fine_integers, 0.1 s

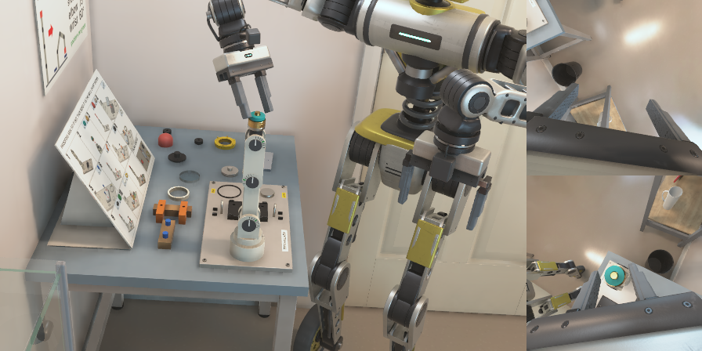R 448 -183 372, 17 53 -83, 95 -30 0, 46. L 528 235 353, 0 0 -100, 0 100 0, 110. Base. Camera 1469 452 936, -74 -44 -51, -55 83 8
44811,-18349,37235,-21921,-16087,-6688,4637,52790,23496,35331,0,-31415,2,11000,0,0,0

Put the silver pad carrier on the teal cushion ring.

44063,-18968,38441,-21754,-16444,-6582,4637,52804,23483,35315,-2,-31416,1,11000,-1,3,4
